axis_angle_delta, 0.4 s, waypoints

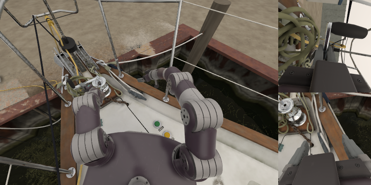R 631 48 363, 44 53 -72, 77 -64 0, 94. L 549 575 279, 42 91 -5, 12 0 99, 13. Camera 15 14 1064, 55 6 -83, 12 -99 0

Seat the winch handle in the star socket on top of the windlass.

right position: 0.0 0.0 0.0
left position: 0.0 0.1 -1.0; rotation: 0.75 -0.66 0.00 0.7; gripper: 0.0
